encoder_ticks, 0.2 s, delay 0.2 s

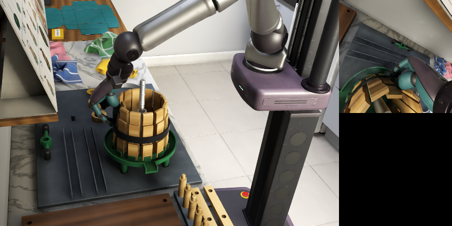R joints -48 48 -35 82 16 44 26, 578 219 135, -32 -1 -95, 93 -21 -31, 0, tips 15 39 124, 25 50 124, 8 52 125, -9 41 58, -20 38 54. Torso joints 753. Base. Camera 597 1187 791, -16 -83 -54, -99 14 7
1499,2589,1646,2981,2225,2545,2346,0,15,39,124,25,50,124,8,52,125,-9,41,58,-20,38,54,753,0,0,2048

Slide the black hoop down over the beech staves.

1500,2595,1647,2979,2226,2545,2350,1,18,69,109,20,39,118,4,38,117,-10,40,58,-19,38,54,753,0,0,2048
